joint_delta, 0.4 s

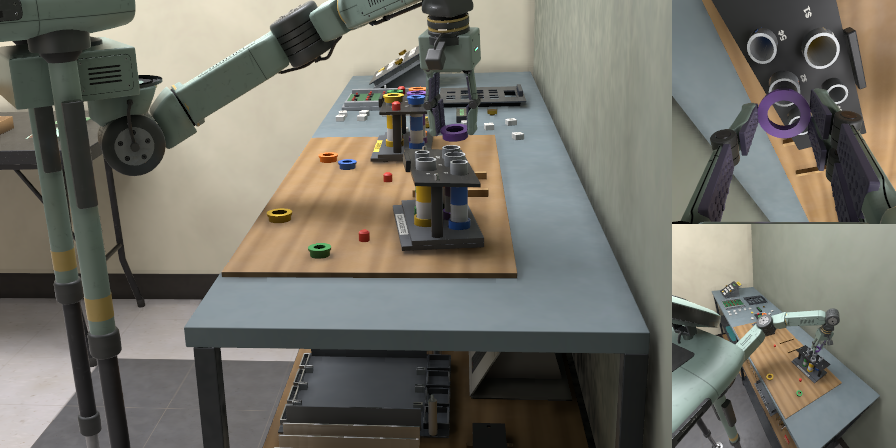R joints 9 116 82 67 76 111 63, 649 -395 190, 13 9 -99, -61 79 0, 44. Torso joints 572. Base. Camera -180 -1604 502, 43 85 -31, 89 -46 -5

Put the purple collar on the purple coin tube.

R494498501508503498509491 B500500500
